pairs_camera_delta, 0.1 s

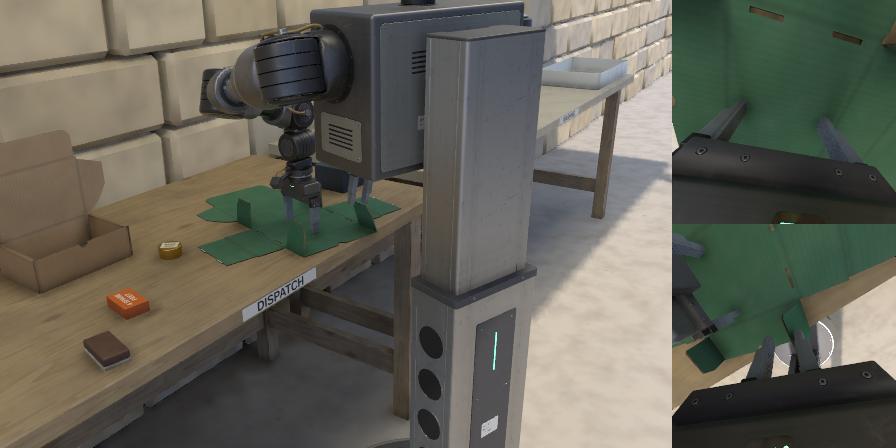R 56 -63 1653, -14 93 34, 87 -5 49, 28. L -88 -2 1703, 3 93 37, -62 -28 73, 100. Base. Camera 645, -3 -93 -37

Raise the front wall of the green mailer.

R: position x=+5 y=-9 z=+4 rotation rx=-1.0 ry=+19.6 rz=+4.9 grip=+40 | L: position x=+0 y=+11 z=+3 rotation rx=-0.1 ry=-0.4 rz=-0.1 grip=+1 | base forward=+0 left=+0 turn_left=+0.0
